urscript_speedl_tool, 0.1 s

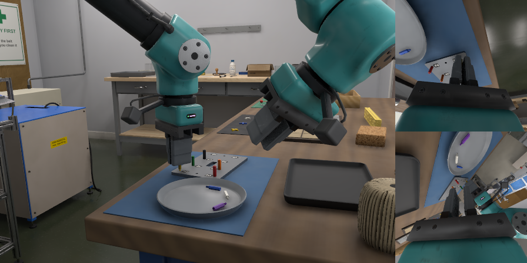R 95 120 506, -61 72 31, -78 -49 -39, 14. L -39 191 626, -1 100 0, -52 0 85, 5. Camera 224, 0 22 98, 100 2 0

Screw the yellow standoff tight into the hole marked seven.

speedl(in_tool([0.000, 0.000, 0.000, 0.00, 0.00, 0.00]), a=5) # right
rq_move(218) # right
speedl(in_tool([0.000, 0.000, 0.000, 0.00, 0.00, -0.43]), a=5) # left
rq_move(244) # left
